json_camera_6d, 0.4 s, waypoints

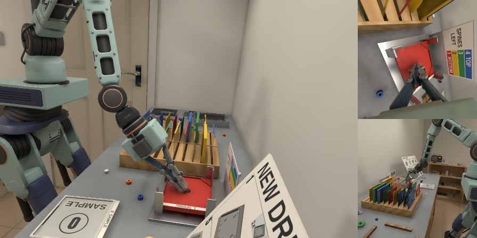R 4 173 571, 59 79 17, 80 -54 -26, 0. Base. Camera 1178, 7 -95 -29
{"arm": {"position": [0.004, 0.173, 0.571], "rotation": [0.117, -0.288, 0.951, 0.800, -0.540, -0.262], "gripper": 0.000}, "base": [0.000, 0.000, 0.000]}

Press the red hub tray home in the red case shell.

{"arm": {"position": [0.005, 0.186, 0.574], "rotation": [0.119, -0.286, 0.951, 0.798, -0.543, -0.263], "gripper": 0.000}, "base": [0.000, 0.000, 0.000]}
